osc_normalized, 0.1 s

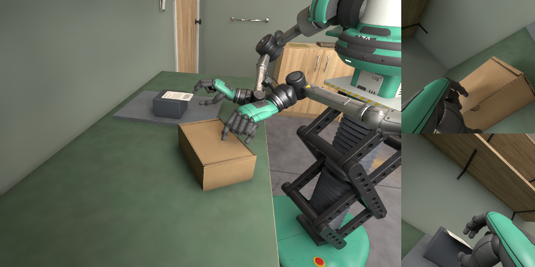R 507 -283 96, 78 -40 -48, 41 -24 88, 35, tips 15 22 124, 24 72 125, 6 72 125, -10 40 66, -21 39 59. L 478 9 77, 34 2 -94, -94 -6 -34, 47, tips 15 -4 124, 15 -89 126, 6 -44 74, -10 -40 66, -22 -39 59. Base. Camera 747 515 425, -26 -82 -51, -96 29 2

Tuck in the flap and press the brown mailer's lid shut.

[0.000, 0.000, 0.000, 0.000, 0.000, 0.000, 0.27, 0.000, 0.000, 0.000, 0.000, 0.000, 0.000, 0.000, 0.000, 0.000, 0.000, 0.000, 0.000, 0.000, 0.000, 0.000, 0.000, 0.000, 0.000, 0.000, 0.000, 0.000, 0.07, 0.000, 0.000, 0.000, 0.000, 0.000, 0.000, 0.000, 0.000, 0.000, 0.000, 0.000, 0.000, 0.000, 0.000, 0.000, 0.000, 0.000, 0.000]
